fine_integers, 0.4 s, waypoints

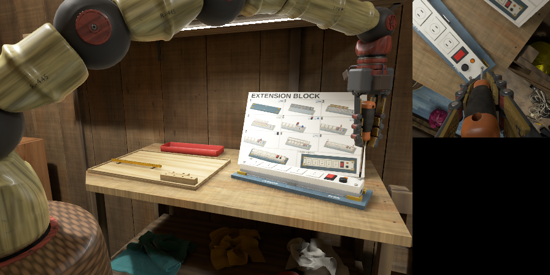R 751 -381 963, 0 0 -100, 80 -60 0, 27. Base. Camera -48 -530 1130, 74 64 -21, 65 -76 -2
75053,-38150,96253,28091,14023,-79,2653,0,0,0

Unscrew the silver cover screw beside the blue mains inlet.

75018,-38084,96146,28765,12608,-85,0,3,-5,0
